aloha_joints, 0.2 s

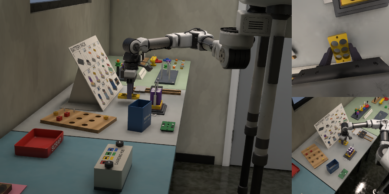R joints 71 92 -92 114 -89 87 -140, 678 -105 41, 0 0 -100, -5 100 0, 50. Torso joints 588. Base. Camera 381 1662 548, 12 -95 -28, -99 -14 4
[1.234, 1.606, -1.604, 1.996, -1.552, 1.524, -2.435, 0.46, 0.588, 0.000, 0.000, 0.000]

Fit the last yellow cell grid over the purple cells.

[1.269, 1.679, -1.508, 2.085, -1.448, 1.569, -2.045, 0.37, 0.588, 0.000, 0.000, 0.000]
